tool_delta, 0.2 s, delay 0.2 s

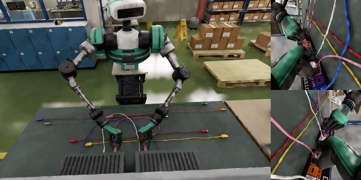R -136 748 480, 2 72 -70, 100 0 2, 4, tips 15 33 124, 16 59 125, 6 45 62, -10 43 56, -22 42 50. L 31 748 485, 2 70 -72, 100 -1 2, 3, tips 16 -34 124, 16 -60 125, 7 -45 63, -10 -43 56, -22 -42 51. Base. Camera 795, -2 59 81, 100 3 0

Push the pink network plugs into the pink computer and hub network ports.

R501500500500500500496t501513496i502487495m500500500r500499501l500500500 L501501501500500500497t502486495i502514495m500500500r500500500l500500500 B500500500
